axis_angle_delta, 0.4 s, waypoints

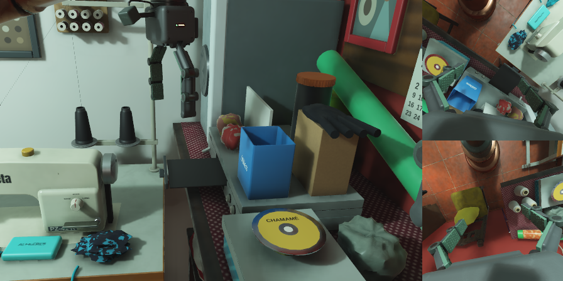R 509 19 354, 0 0 -100, 0 100 0, 138. L 405 608 254, 1 -7 -100, -32 94 -7, 138. Camera 361 -33 464, 17 90 -40, 98 -17 4

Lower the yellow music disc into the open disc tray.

right position: 0.0 0.0 0.0; rotation: 0.65 0.71 0.28 0.1
left position: 9.1 -8.5 -9.8; rotation: -0.13 0.15 0.98 19.7
